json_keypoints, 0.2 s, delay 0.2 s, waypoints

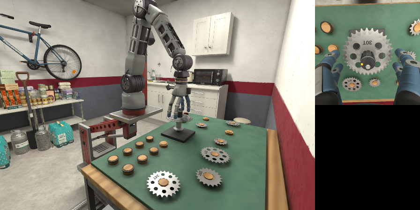R 653 -15 142, -2 1 -100, 0 100 1, 125, tips 19 -71 147, 18 71 147, -18 71 146, -18 -70 147. Camera 994 -657 359, -59 77 -24, 80 61 1
{"arm": {"points": [656.1, -16.2, 262.3, 652.9, -87.7, 141.7, 653.3, 57.6, 143.0], "thumb": [18.6, -70.6, 146.6], "index": [18.4, 70.6, 146.6], "middle": [-18.4, 70.6, 146.4], "ring": [-18.4, -70.5, 146.6]}}

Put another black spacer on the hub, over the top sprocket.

{"arm": {"points": [634.0, -57.3, 301.3, 630.8, -117.6, 180.8, 631.1, 5.4, 182.0], "thumb": [18.6, -57.8, 146.7], "index": [18.4, 58.3, 146.8], "middle": [-18.4, 57.8, 146.5], "ring": [-18.4, -58.3, 146.7]}}
